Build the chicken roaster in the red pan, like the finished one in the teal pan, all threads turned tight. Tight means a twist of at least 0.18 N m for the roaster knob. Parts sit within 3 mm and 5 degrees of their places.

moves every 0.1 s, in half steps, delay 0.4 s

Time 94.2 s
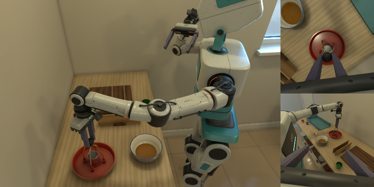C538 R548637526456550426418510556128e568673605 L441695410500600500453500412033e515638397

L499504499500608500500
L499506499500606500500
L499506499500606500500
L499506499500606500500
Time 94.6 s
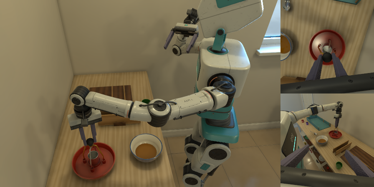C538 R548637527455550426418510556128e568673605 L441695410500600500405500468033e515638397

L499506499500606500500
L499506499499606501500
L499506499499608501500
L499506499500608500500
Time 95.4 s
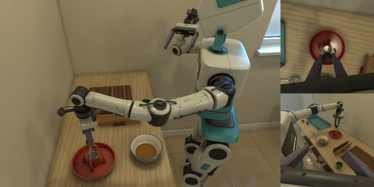C538 R548637527455550426418510556128e568673605 L441695410500600500472500596033e515637397

L499506501500608500500
L499506501500606500500
L499506501500606500500
L499506501500608500500
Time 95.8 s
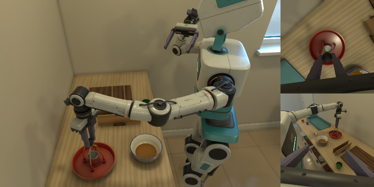C538 R548637526455550426418510556128e568673605 L441695409500600500549500587033e515637397

L499506501500608500500
L499506501500608500500
L499506501500608500500
L500506500500608500500
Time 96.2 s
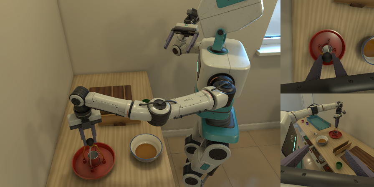C538 R548637526455550426418510556128e568673605 L441695409500600500597499525033e514637397

L500506500500586500500
L500504500500544500500
L501504501500514500500
hold
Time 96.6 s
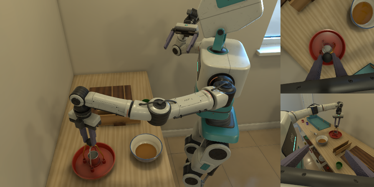C538 R548637527455550426418510556128e568673605 L441695410500600500586500449033e514637398

hold
L500504500500502500528
hold
hold
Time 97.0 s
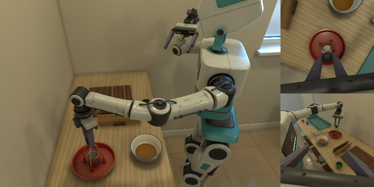C538 R548637527456550426418510556128e568673605 L441695409500600500561500421033e515637397

hold
hold
hold
L500494500
L500486500
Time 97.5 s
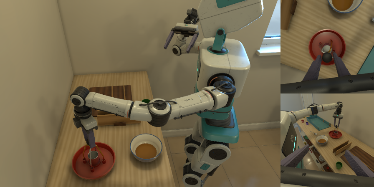C538 R548637527455550426418510556128e568673605 L441696409500600500560500420053e515637397

L501472501
L501454501
L509448503499500504500
L526456505498500511500
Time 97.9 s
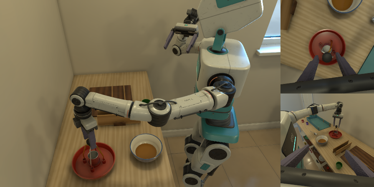C538 R548637526456550426418510556128e568673605 L441695409500600500560500420061e515637397

L540464504498500517500
L550474505498500523500
L555482508498500526500
L563486509498500526500
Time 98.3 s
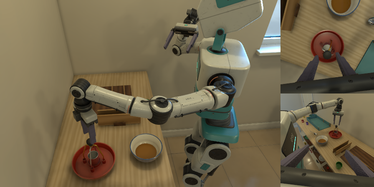C538 R548637527456550426418510556128e568673605 L443686410497600499560501420061e515633396

L565484509497500527500
L557486509497500524500
L543492507498500517500
L523496505500500508500
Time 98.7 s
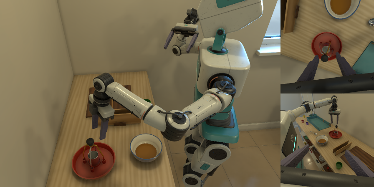C538 R548637526456550425417510556128e568673605 L454680411479598497559510420061e528634378

L509500503
hold
hold
L500500500500500500500
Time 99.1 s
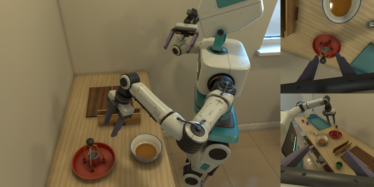C538 R548637526456550425417510556128e568673605 L465678413463593494556518419061e540636366

hold
hold
hold
hold
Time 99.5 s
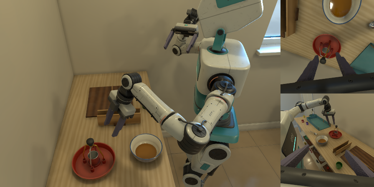C538 R548637526456550426418510556128e568673605 L465678413463593495557518420061e541636366

hold
hold
hold
hold
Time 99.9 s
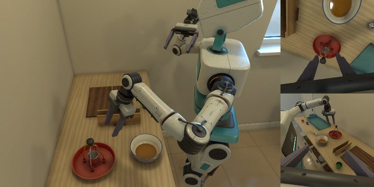C538 R548637526456550426418510556128e568673605 L465678413463593495557518420061e541636365

hold
hold
hold
hold
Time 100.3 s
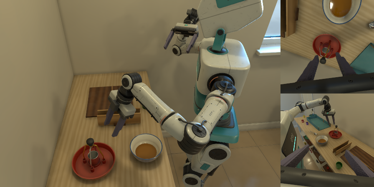C538 R548637526456550426418510556128e568673605 L465678413463593495557518420061e541636365

done
